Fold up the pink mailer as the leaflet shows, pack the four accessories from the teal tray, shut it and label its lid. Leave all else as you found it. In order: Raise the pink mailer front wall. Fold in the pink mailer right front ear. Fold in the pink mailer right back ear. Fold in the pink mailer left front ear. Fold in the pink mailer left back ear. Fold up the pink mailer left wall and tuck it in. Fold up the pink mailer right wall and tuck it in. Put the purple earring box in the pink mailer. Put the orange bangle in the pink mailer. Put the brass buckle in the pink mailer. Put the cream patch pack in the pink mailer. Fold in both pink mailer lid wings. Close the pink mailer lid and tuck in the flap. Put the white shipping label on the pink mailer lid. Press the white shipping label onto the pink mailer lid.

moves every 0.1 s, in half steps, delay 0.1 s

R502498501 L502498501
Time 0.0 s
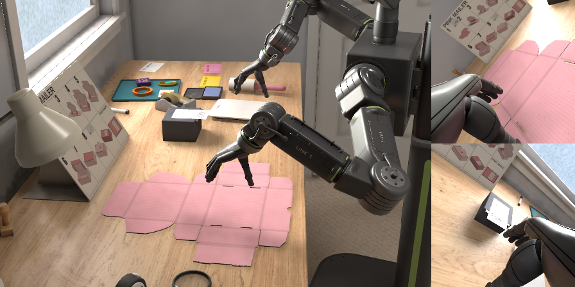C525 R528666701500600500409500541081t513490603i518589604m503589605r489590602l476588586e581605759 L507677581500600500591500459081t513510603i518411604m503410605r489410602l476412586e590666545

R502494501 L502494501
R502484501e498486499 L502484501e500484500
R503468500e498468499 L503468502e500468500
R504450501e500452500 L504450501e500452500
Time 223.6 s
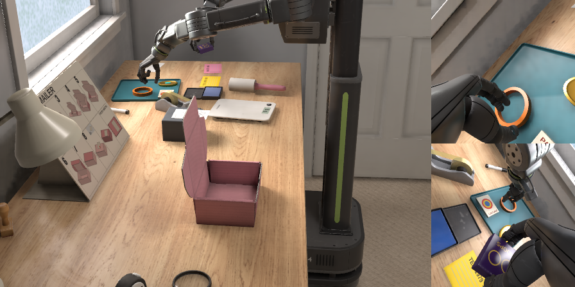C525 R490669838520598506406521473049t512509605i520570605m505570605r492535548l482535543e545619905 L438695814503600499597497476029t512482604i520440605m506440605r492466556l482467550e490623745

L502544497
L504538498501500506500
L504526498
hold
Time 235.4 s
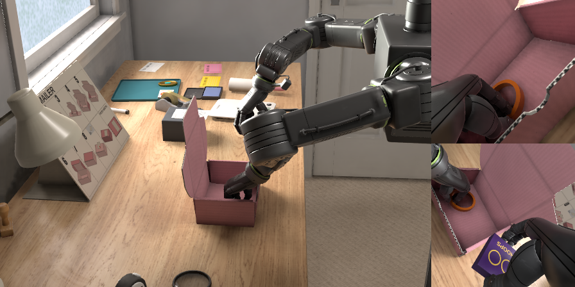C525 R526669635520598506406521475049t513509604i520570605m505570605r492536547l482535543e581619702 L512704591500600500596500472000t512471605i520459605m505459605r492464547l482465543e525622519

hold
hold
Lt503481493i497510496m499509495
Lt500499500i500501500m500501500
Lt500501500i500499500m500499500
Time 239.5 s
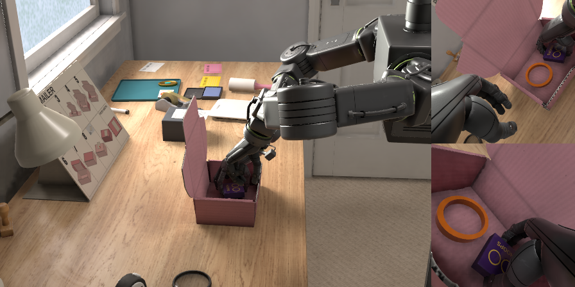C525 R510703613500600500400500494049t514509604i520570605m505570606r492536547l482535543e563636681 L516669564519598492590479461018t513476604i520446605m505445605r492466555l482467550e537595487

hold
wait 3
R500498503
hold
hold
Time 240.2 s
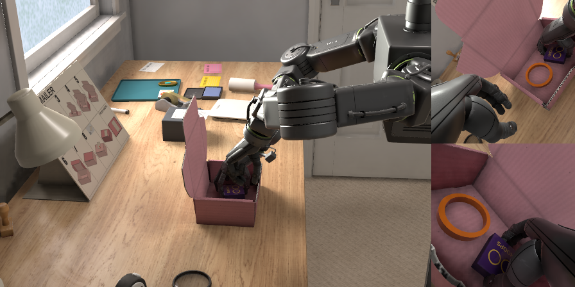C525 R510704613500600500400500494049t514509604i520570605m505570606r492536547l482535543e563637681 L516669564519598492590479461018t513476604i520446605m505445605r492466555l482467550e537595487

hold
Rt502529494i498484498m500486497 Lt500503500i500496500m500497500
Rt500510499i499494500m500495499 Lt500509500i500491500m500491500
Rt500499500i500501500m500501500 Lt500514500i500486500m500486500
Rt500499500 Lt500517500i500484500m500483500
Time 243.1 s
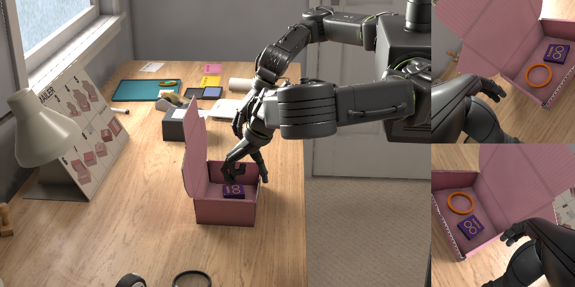C525 R525669634518598505405518475067t513500604i520579606m505579606r492534555l482533550e580613702 L517669564519598492590479461068t512501604i520421605m505421605r492466555l482467550e537595488

L540490589500510497500
L547488604500512497500
L548490605498512496500
L544492590498510496500
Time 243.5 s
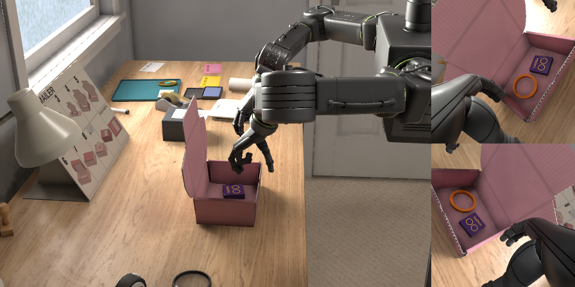C525 R526668635520598505406521474067t513500604i520579606m505579606r492534555l482533550e580613702 L522667578520597490587478457068t512501604i520421605m505420605r492466555l482467550e530593500

L535492571500508497500
L523494543
hold
hold
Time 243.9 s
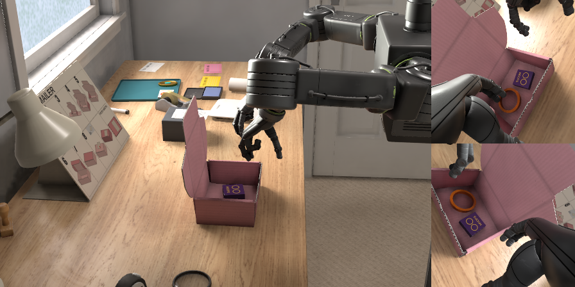C525 R526668635520598505406521474067t513500604i520579606m505579606r492534555l482533550e580613702 L528666590521597488585476453068t512501604i520421605m505420605r492466555l482467550e525592514

hold
hold
hold
B501497500
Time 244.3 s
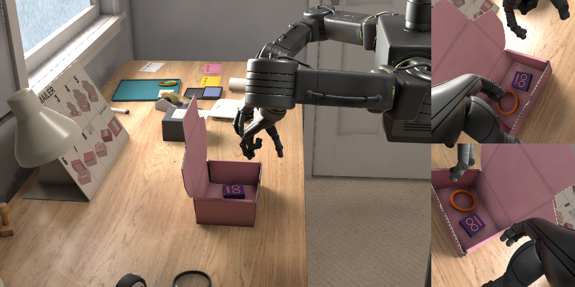C525 R526668635520598505406521474067t513500604i520579606m505579606r492534555l482533550e580613702 L529666592521597488584476452068t512501604i520421605m505420605r492466555l482467550e525593515

B502493501
B504487501
R502500504 B505482502
B506476502
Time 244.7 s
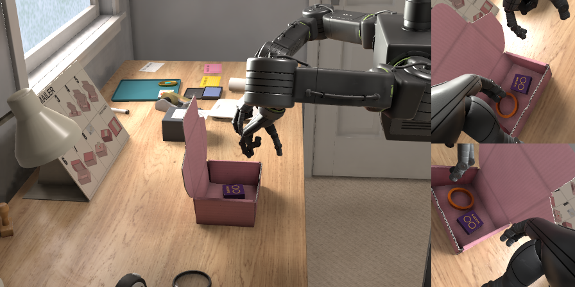C525 R525668637520598506406521474067t513500604i520579606m505579606r492534555l482533550e579613705 L528666594521597488585476452068t512501604i520421605m505420605r492466555l482467550e525593518

B508471503
B510466503
B511462504
B512458504
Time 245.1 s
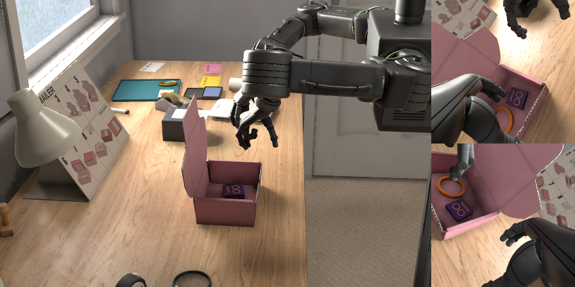C525 R524668649520598506406521473067t513500604i520579606m505579606r492534555l482533550e577613717 L527666606521597488585476453068t512501604i520421605m505420605r492466555l482467550e524593530

B513453504
B514449504
B516446505
B517442506
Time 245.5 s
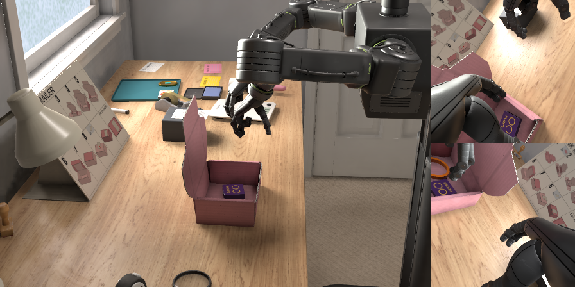C525 R520668672520598506406521472067t513500604i520579606m505579606r492534555l482533550e573613737 L524666628521597489586476454068t512501604i520421605m505420605r492466555l482467550e522593549

B517439506
B518437506
B519435506
B519432506
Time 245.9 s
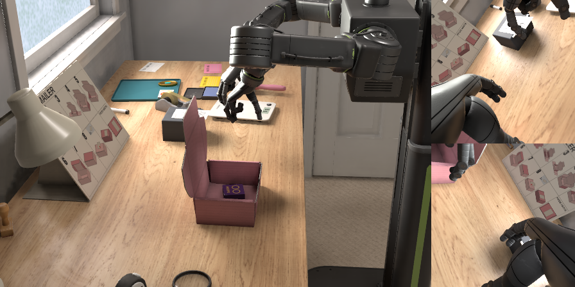C525 R515668698520598506407521470067t513500604i520579606m505579606r492534555l482533550e567613764 L520666654522597489586476456068t512501604i520421605m505420605r492466555l482467550e520593574

B519431506
B520430507
B520429507
B520429507
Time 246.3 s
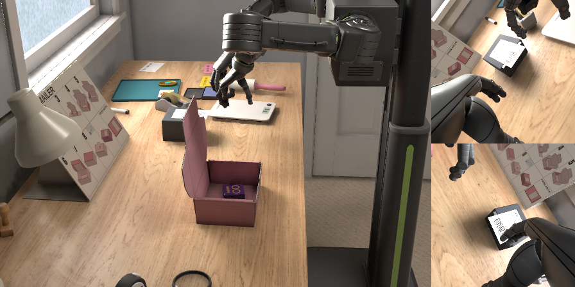C525 R510668727520598507407521468067t513500604i520579606m505579606r492534555l482533550e560613793 L515666684522597489587476458068t512501604i520421605m505420605r492466555l482467550e517593603

B520430506
B520430506
B520431506
B520433507
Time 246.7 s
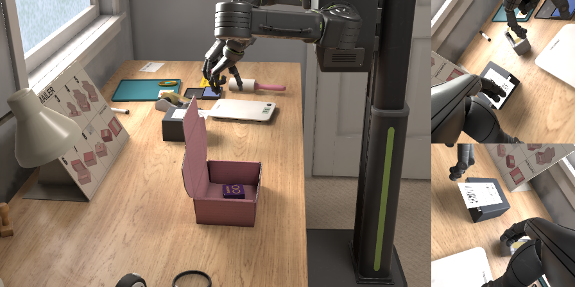C525 R503668756520598507408521467067t513500604i520579606m505579606r492534555l482533550e553613824 L509666713522597490588476459068t512501604i520421605m505420605r492466555l482467550e513593633

B519434506
B518436506
B517439506
B516443505
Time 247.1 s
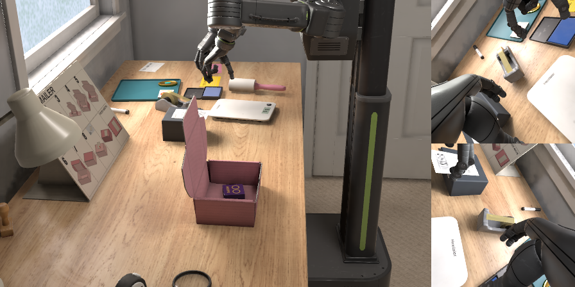C525 R496669784520598507409521465067t513500604i520579606m505579606r492534555l482533550e545613852 L504666741522597490589476461068t512501604i520421605m505420605r492466555l482467550e508593661

B515446505
B515449505
B514453505
B512457504
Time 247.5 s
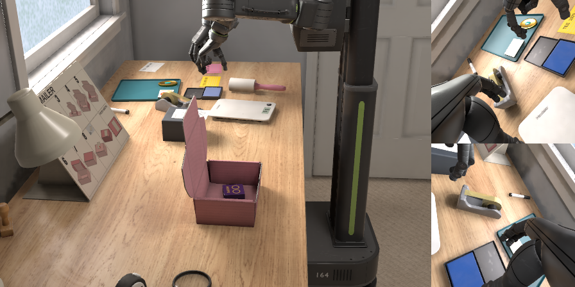C525 R491668803519598508409521464067t513500604i520579606m505579606r492534555l482533550e537613876 L499666760522597491589476462068t512501604i520421605m505420605r492466555l482467550e504593683

B511462503
B509467503
B508471503
B507476502
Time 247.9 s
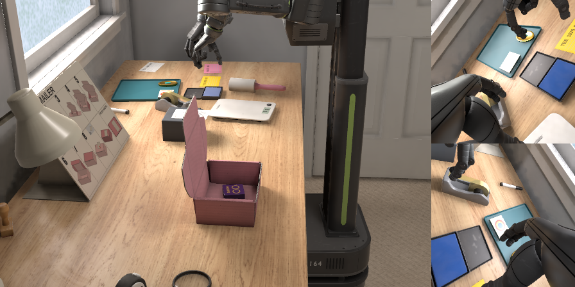C525 R487669821519598508410521462067t513500604i520579606m505579606r492534555l482533550e532613892 L495666778523597491590476463068t512501604i520421605m505420605r492466555l482467550e501593699

B505482502
B503487501
B502492501
hold
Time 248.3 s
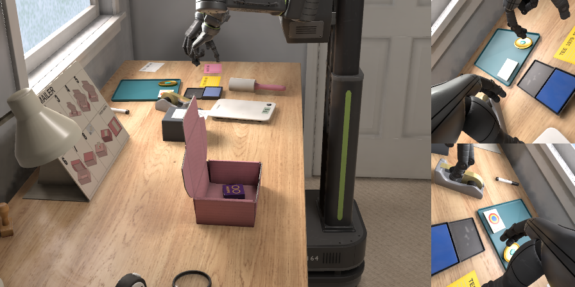C525 R485669828519598508410521462067t513500604i520579605m505579606r492534555l482533550e530613901 L493666785523597491590476464068t512501604i520421605m505420605r492466555l482467550e500593707

hold
R486506502499486502500t500499500i500501500m500501500
R470514511496472502500t500496500i500504500m500504499
R459520517495460504500
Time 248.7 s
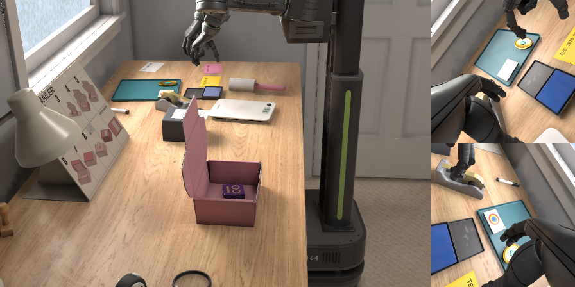C525 R484669828519598508411521458068t512499604i520579606m505580606r492534555l482533550e529613901 L493666785523597491590476464068t512501604i520421605m505420605r492466555l482467550e499593708

R455522519495454504500m500502500
R453522518495452504500
R453522518495452504500
R451522517494454505500
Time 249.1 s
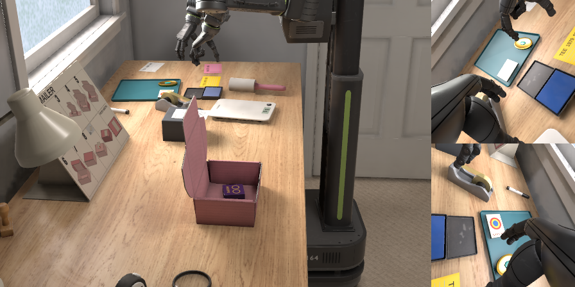C525 R476673831515598510425518436074t512496604i520583605m505583605r492534555l482533550e530614902 L493666785523597491590476464068t512501604i520421605m505420605r492466555l482467550e499593708

R451520517494454505500
R451522517494452505500
R453522518494452505500
R454526517494452505500
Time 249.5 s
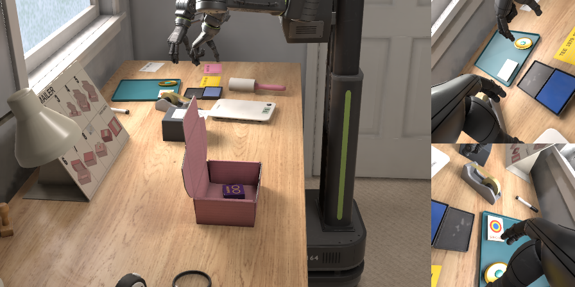C525 R468676834511599510442515420074t512496604i520583605m505583605r492534555l482533550e528616900 L493666785523597491590476464068t512501604i520421605m505420605r492466555l482467550e499593708

R458528514494452505500
R463532511494452505500e471524468
R467536509495452507500e469526464
R468538507495452507500e464526457
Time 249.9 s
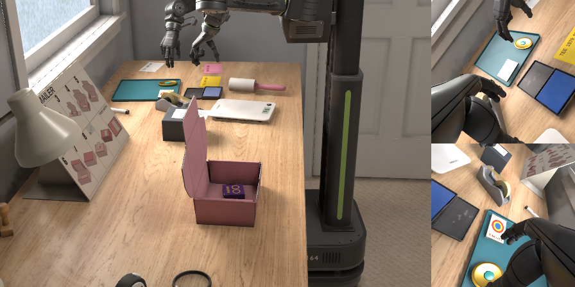C525 R460682837506599508469510405074t512496604i520583605m505583605r492534555l482533550e524620895 L493666785523597491590476464068t512501604i520421605m505420605r492466555l482467550e499593708

R470542504495454507500
R476544503495454504500
R481544499495458504500
R490532498498470503500
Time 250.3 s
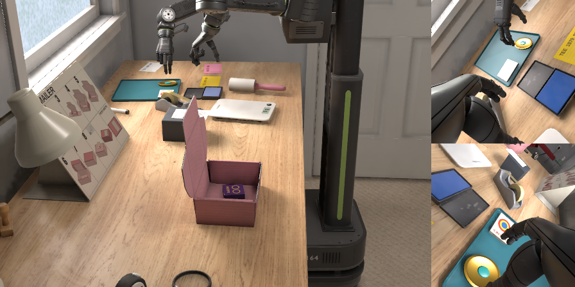C525 R454689838501600506495506400074t512496604i520583605m505583605r492534555l482533550e518625888 L493666785523597491590476464068t512501604i520421605m505420605r492466555l482467550e499593708

hold
hold
hold
hold
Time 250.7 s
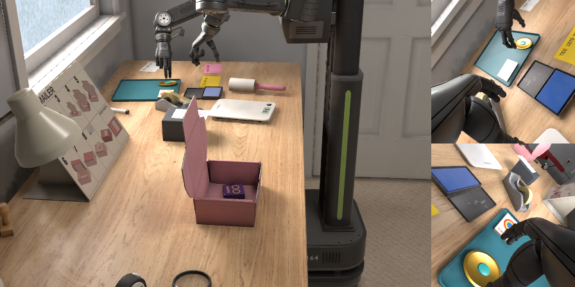C525 R453692837500600505505505400074t512496604i520583605m505583605r492534555l482533550e516628884 L493666785523597491590476464068t512501604i520421605m505420605r492466555l482467550e499593708

hold
R500518503494500501500t500503501m500499500
R500536507490500500500t500511502i500496501m500495500r500500499l500500499
R500546507488498499500t500503500i500499500m500499500r499500500l500500501
R501546506t500510501i500495501m500496500r500500499l500500499
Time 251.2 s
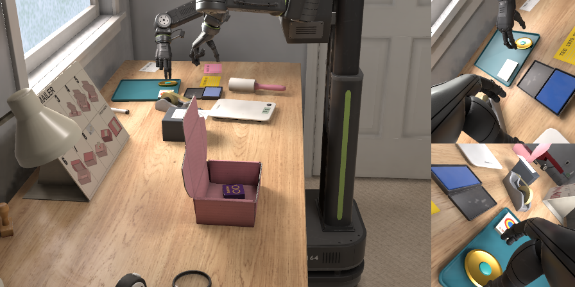C525 R453694838499600504505504400072t513497605i520582606m505582605r492534555l482533550e516629883 L493666785523597491590476464068t512501604i520421605m505420605r492466555l482467550e500593708

R502542501494500501500t501518500i499491501m500492500r500500497l500500498
R502538501497500500500t500495499i500501499m500501500r500500501l500500501
R503526500l500500501
R503514500t500485498r500500502
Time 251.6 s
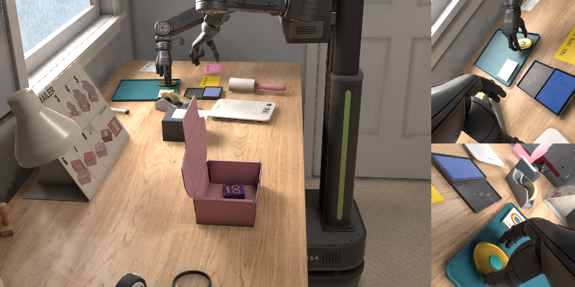C525 R453702839500600499506499400051t513512606i519575607m505575606r492534554l482533549e516634880 L493666785523597491590476464068t512501604i520421605m505420605r492466555l482467550e499593708

hold
Rt500498500
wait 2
Rt500504500i500494500m500495500
hold
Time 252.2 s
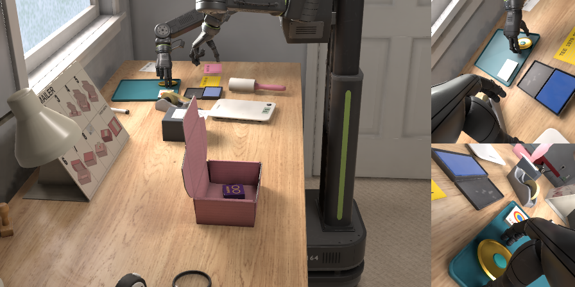C525 R453704839500600498506498400070t513498605i520581605m505580605r492534555l482533550e516635879 L493666785523597491590476464068t512501604i520421605m505420605r492466555l482467550e499593708

Rt500504500i500494500
Rt500505500i500494500m500495500
Rt500505500i500494500m500495500
Rt500505500i500494500m500495500
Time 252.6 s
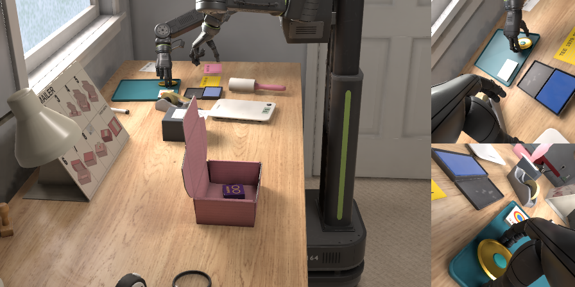C525 R453704839500600499506499400061t513501604i520573605m505575605r492534555l482533550e516635879 L493666785523597491590476464068t512501604i520421605m505420605r492466555l482467550e499593708

Rt500505500i500494500m500495500
Rt500505500i500495500m500495500
R503496500t500506500i500498500m500495500
R503488502t500501500i500501500m500495500
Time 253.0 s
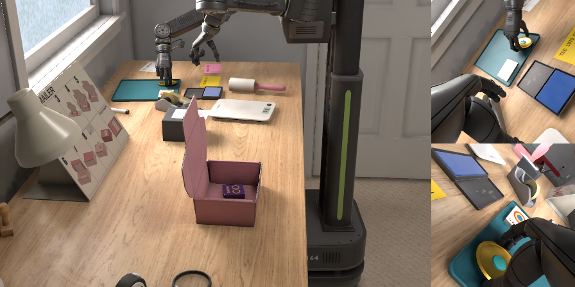C525 R453704839500600499506499400052t513504604i520567605m505569605r492534555l482533550e516635879 L493666785523597491590476464068t512501604i520421605m505420605r492466555l482467550e499593708

R502468504502500501500t500502500i500499500m500499500
R502438501504500501500t501516499i499492499m500494498r500500499l500500499e498464520
R505412496509500501500t502531495i499485498m500487496r500500497l501500498e498448528
R510396492512500501500t503538489i498480496m499481494e498438530
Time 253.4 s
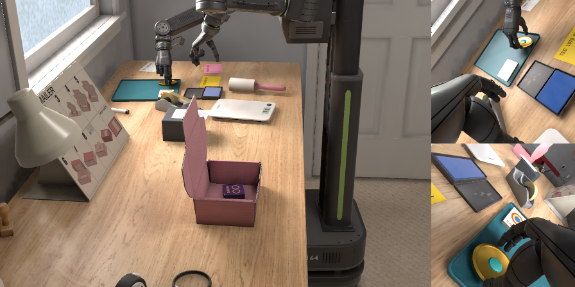C525 R453700839500600500506500400045t513509604i520565605m505566605r492534555l482533550e516633882 L493666785523597491590476464068t512501604i520421605m505420605r492466555l482467550e499593708

R503502500500500500500t499496501i501502501m500502502r500500501l500500501
Rt498489504i501503502m500502503
Rt498491505i501501502m501501503
R500514500t500501502i500497501m500497501
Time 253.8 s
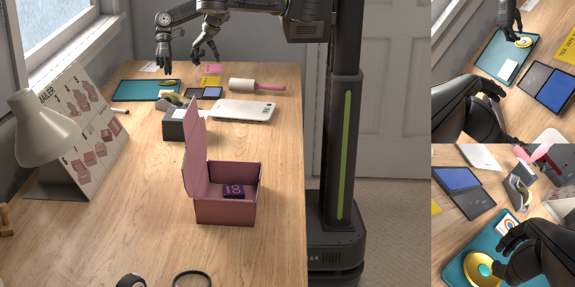C525 R453695839499600502506502400020t513525603i519557605m505558604r492534555l482533549e516629883 L493666785523597491590476464068t512501604i520421605m505420605r492466555l482467550e499593708

Rt500505500i500496500m500496500
Rt500505500i500495500m500495500
Rt500505500i500494500
Rt500504500i500495500m500496500
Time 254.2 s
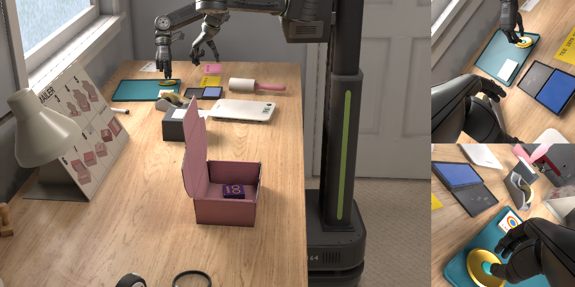C525 R453697839500600501506501400014t513527604i520553605m505554605r492534555l482533550e516630883 L493666785523597491590476464068t512501604i520421605m505420605r492466555l482467550e499593708

Rt500504500i500494500m500495500
Rt500505500i500494500
Rt500495500i500505500m500504500
Rt500488500i500513499m500511500
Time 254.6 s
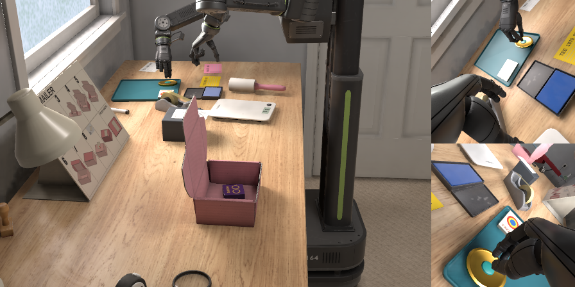C525 R453697839500600501506501400001t513533605i520545606m505547605r492534555l482533550e516630883 L493666785523597491590476464068t512501604i520421605m505420605r492466555l482467550e499593708

Rt500483500i500518499m500516500
Rt500481500i500519500m500517500
Rt500481500i500519500m500517500
Rt500483500i500516500m500515500
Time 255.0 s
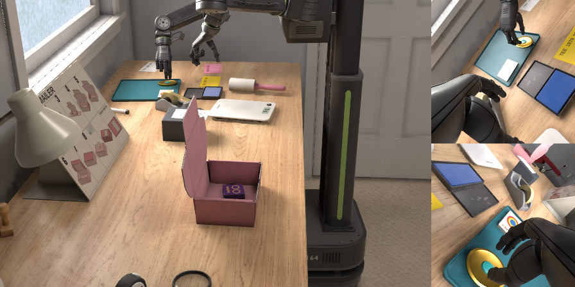C525 R453697839500600501506501400034t513517605i520562605m505563605r492534555l482533550e516630883 L493666785523597491590476464068t512501604i520421605m505420605r492466555l482467550e499593708

Rm500510500
hold
hold
hold
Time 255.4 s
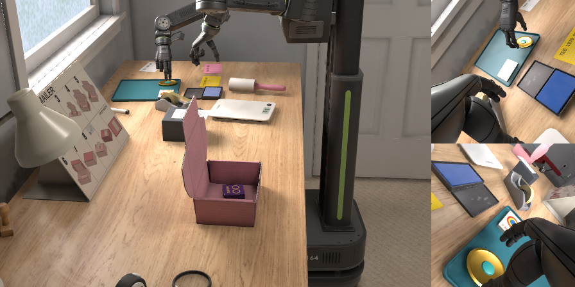C525 R453697839500600501506501400066t513500605i520578605m505578605r492534555l482533550e516630883 L493666785523597491590476464068t512501604i520421605m505420605r492466555l482467550e499593708

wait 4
R502502501
R501512506497500500500
R501522508
R501528506
R502530504497498500500
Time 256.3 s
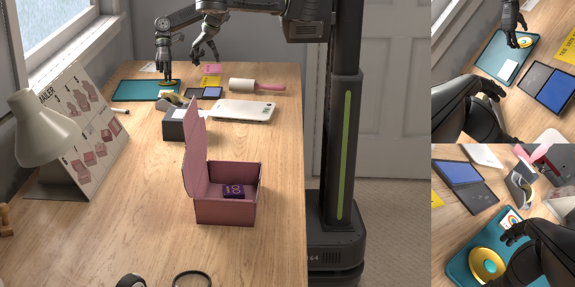C525 R453698840500600500506500400066t513499605i520578605m505579605r492534555l482533550e516632882 L493666785523597491590476464068t512501604i520421605m505420605r492466555l482467550e499593708

R502530501
R503528500497500500500
Rt500501500
R503518502498500499500
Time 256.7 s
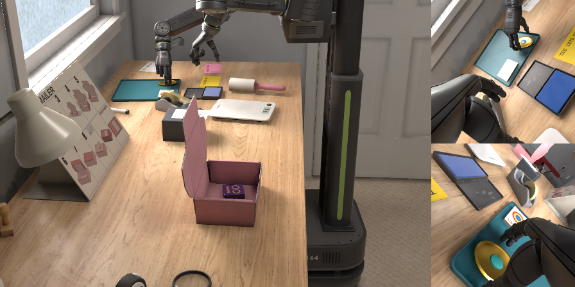C525 R453702840499600499506499400068t513498605i520578605m505579605r492534555l482533550e516634880 L493666785522597491590476464068t512501604i520421605m505420605r492466555l482467550e499592708

Rt500504500
R502516504
Rt500505501
Rt500506501
